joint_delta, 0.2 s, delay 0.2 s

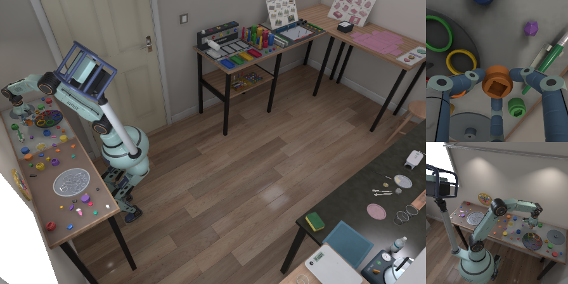R joints 49 24 84 10 65 -46, 356 -395 79, 1 0 -100, 99 -12 0, 39, tips 0 -27 147, 24 14 146, -24 14 146. Torso joints 152. Base. Camera 248 1534 1411, -42 -56 -71, -80 60 1

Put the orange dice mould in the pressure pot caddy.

R591545459506509407485t500505499i494497498m506496498 B500500500
